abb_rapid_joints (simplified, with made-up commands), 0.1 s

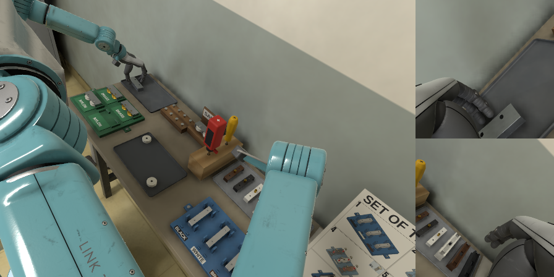R joints 118 101 -114 124 69 -57 29, 405 -441 264, 0 0 -100, 100 0 0, 96, tips 15 -12 123, 21 106 124, 4 106 125. L joints 50 56 -71 84 42 -35 40, 533 355 34, 0 0 -100, -100 8 0, 35, tips 15 -22 124, 24 -71 126, 7 -72 125. Torso joints 338. Base. Camera 42 -502 706, 56 44 -71, 73 -66 17
T_ROB_R: MoveAbsJ [118.3,100.5,-113.5,123.6,69.0,-57.5,28.6], v10, fine, tool0;
T_ROB_R: g_MoveTo 96.0;
T_ROB_R: Set_thumb [15.0,-12.0,123.1];
T_ROB_R: Set_index [21.2,105.6,124.3];
T_ROB_R: Set_middle [4.0,106.3,125.3];
T_ROB_L: MoveAbsJ [49.6,56.1,-71.0,84.0,42.2,-35.4,39.8], v10, fine, tool0;
T_ROB_L: g_MoveTo 35.0;
T_ROB_L: Set_thumb [15.0,-21.5,124.4];
T_ROB_L: Set_index [24.3,-70.9,125.8];
T_ROB_L: Set_middle [6.7,-72.1,125.2];
Set_torso [338.1];
Set_base [0.0,0.0,0.0];

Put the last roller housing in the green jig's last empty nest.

T_ROB_R: MoveAbsJ [118.3,100.6,-113.5,123.6,69.0,-57.5,28.6], v10, fine, tool0;
T_ROB_L: MoveAbsJ [48.7,54.9,-71.3,82.0,41.7,-33.6,39.2], v150, fine, tool0;
T_ROB_L: g_MoveTo 26.5;
T_ROB_L: Set_thumb [15.0,-25.5,124.4];
T_ROB_L: Set_index [24.3,-64.0,125.8];
T_ROB_L: Set_middle [6.7,-67.1,125.2];
Set_base [0.1,0.0,0.0];
